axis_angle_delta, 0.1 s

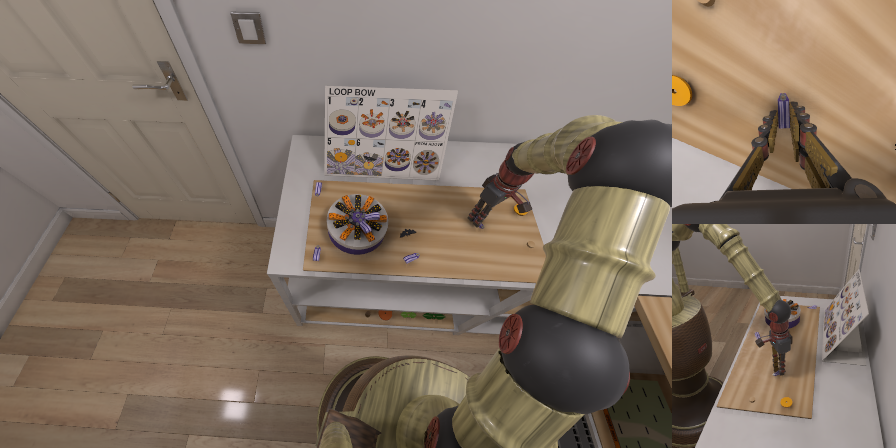R 675 -54 30, 0 0 -100, -77 64 0, 17. Base. Camera 43 214 851, 47 17 -86, 34 -94 0

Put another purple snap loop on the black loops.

position: 0.0 0.3 1.6; rotation: -0.02 0.09 -1.00 1.0; gripper: 1.1
base: 0.0 0.0 0.0
